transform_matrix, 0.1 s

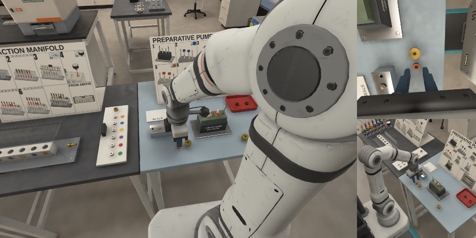R 368 90 897, 0 -1 -100, -100 -4 0, 27. Camera 2 139 1423, 67 -9 -74, -14 -99 0
matrix: 0.037 -0.999 0.004 0.368 -0.999 -0.037 -0.011 0.090 0.011 -0.004 -1.000 0.897; gripper: 0.027

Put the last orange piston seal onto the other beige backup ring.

matrix: 0.037 -0.999 0.004 0.369 -0.999 -0.037 -0.010 0.090 0.010 -0.004 -1.000 0.890
